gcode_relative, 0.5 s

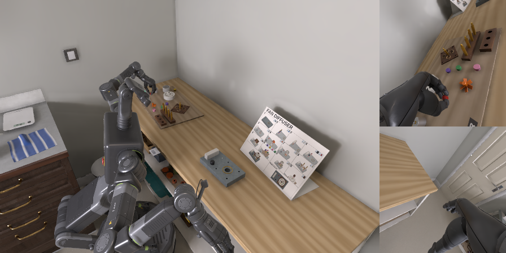R 298 -602 184, 0 0 -100, 70 -72 0, 96, tips 15 -12 123, 21 106 124, 4 106 125, -13 107 122, -28 104 102. L 278 708 85, 0 0 -100, -91 41 0, 5, tips 15 -36 124, 24 -55 125, 6 -56 125, -10 -40 60, -21 -39 54. Base. Camera 90 -1040 1033, 22 78 -59, 96 -28 -1

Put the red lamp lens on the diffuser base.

T1 G91 G1 X0.0 Y-0.3 Z-0.2
T2 G91 G1 X32.7 Y-91.2 Z39.4 A0.0 B0.0 C0.0 S0.0
T2 M100 (ring) 0.1 -0.8 -1.3
T2 M100 (little) -0.4 -1.1 -1.7
